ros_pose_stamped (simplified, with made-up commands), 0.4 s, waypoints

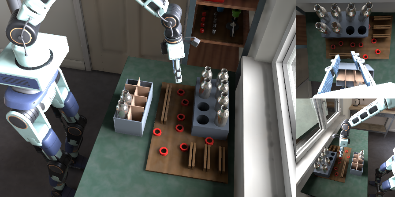R 606 100 245, 15 5 -99, 30 -95 0, 46. Base. Camera 669 -811 1101, -13 65 -75, 98 21 1
pose: {position: {x: 0.6062, y: 0.0998, z: 0.2452}, orientation: {x: -0.985, y: -0.151, z: -0.079, w: 0.014}}
gripper: {position: 0.0457}
base: {forward: 0.0000, left: 0.0000, turn_left: 0.000}

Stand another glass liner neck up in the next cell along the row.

pose: {position: {x: 0.7315, y: 0.1558, z: 0.2315}, orientation: {x: -0.985, y: -0.152, z: -0.084, w: 0.015}}
base: {forward: -0.0001, left: -0.0002, turn_left: 0.000}
